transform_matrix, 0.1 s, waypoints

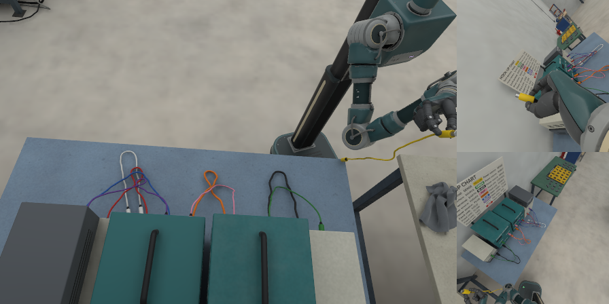R 492 -261 549, 90 -43 6, -43 -90 0, 5, tips 16 33 124, 16 61 125, 7 45 63, -10 43 56, -22 42 51. Base. Camera 689 -917 1108, -44 22 -87, 31 95 8
matrix: -0.053 -0.429 0.902 0.492 0.023 -0.903 -0.428 -0.261 0.998 -0.002 0.058 0.549; gripper: 0.005; thumb: 0.016 0.033 0.124; index: 0.016 0.061 0.125; middle: 0.007 0.045 0.063; ring: -0.010 0.043 0.056; little: -0.022 0.042 0.051
base: 0.000 0.000 0.000

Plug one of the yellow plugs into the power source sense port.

matrix: -0.054 -0.428 0.902 0.492 0.025 -0.904 -0.428 -0.260 0.998 -0.001 0.060 0.549; gripper: 0.000; thumb: 0.017 0.044 0.121; index: 0.018 0.050 0.121; middle: 0.007 0.046 0.063; little: -0.021 0.041 0.051
base: 0.000 0.000 0.001
